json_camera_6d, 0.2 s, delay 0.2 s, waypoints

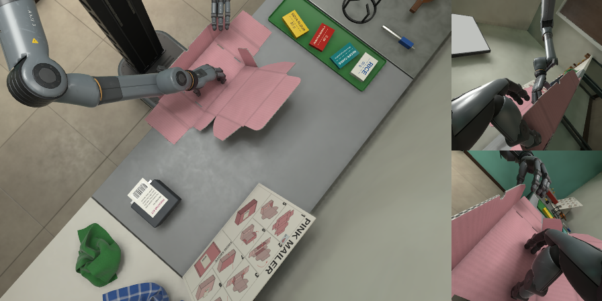R -68 -245 1034, 13 24 96, 73 -68 7, 78, tips 16 -1 123, 28 94 125, 6 93 125, -17 94 121. L -28 -460 1012, -1 84 54, 1 -54 84, 68, tips 16 -4 123, 27 -87 125, 6 -90 125, -16 -90 121. Base. Camera 1011, 1 -13 -99
{"right": {"position": [-0.068, -0.245, 1.034], "rotation": [-0.672, -0.690, 0.268, 0.728, -0.681, 0.072], "gripper": 0.078, "thumb": [0.016, -0.001, 0.123], "index": [0.028, 0.094, 0.125], "middle": [0.006, 0.093, 0.125], "ring": [-0.017, 0.094, 0.121]}, "left": {"position": [-0.028, -0.460, 1.012], "rotation": [-1.000, -0.015, 0.002, 0.010, -0.545, 0.839], "gripper": 0.068, "thumb": [0.016, -0.004, 0.123], "index": [0.027, -0.087, 0.125], "middle": [0.006, -0.090, 0.125], "ring": [-0.016, -0.090, 0.121]}, "base": [0.000, 0.000, 0.000]}

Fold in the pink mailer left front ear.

{"right": {"position": [-0.071, -0.243, 1.042], "rotation": [-0.665, -0.698, 0.265, 0.736, -0.673, 0.073], "gripper": 0.076, "thumb": [0.017, 0.001, 0.124], "index": [0.028, 0.093, 0.125], "middle": [0.006, 0.094, 0.125], "ring": [-0.017, 0.094, 0.121]}, "left": {"position": [-0.018, -0.404, 0.984], "rotation": [-0.984, -0.176, 0.024, 0.098, -0.430, 0.897], "gripper": 0.068, "thumb": [0.016, -0.004, 0.124], "index": [0.027, -0.089, 0.125], "middle": [0.006, -0.089, 0.125], "ring": [-0.016, -0.090, 0.121]}, "base": [0.000, 0.000, 0.000]}
